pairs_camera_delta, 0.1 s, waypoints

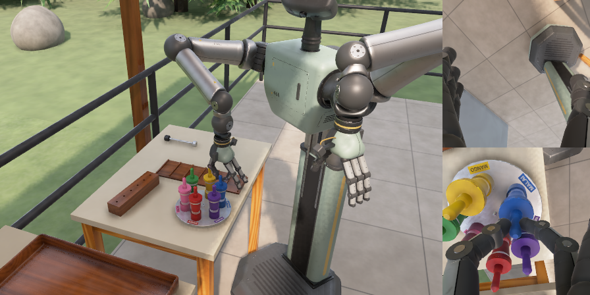R 0 112 1453, -2 86 51, 87 27 -42, 8, tips 0 -15 145, 23 92 138, 0 11 146, -23 89 139. L 282 83 937, -1 86 50, -50 -44 74, 126, tips 0 76 145, 23 -74 147, 0 -74 147, -23 -74 147. Base. Camera 974, 1 -87 -50

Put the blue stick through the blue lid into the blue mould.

R: position x=+0 y=+0 z=+0 grip=-8 thumb thumb_x=+0 thumb_y=+1 thumb_z=+0 index index_x=+0 index_y=+1 index_z=-1 middle middle_x=+0 middle_y=-2 middle_z=+0 ring ring_x=+0 ring_y=+0 ring_z=+0 | L: position x=-1 y=+0 z=+0 rotation rx=-0.1 ry=+0.0 rz=+0.0 | base forward=+0 left=+0 turn_left=+0.0
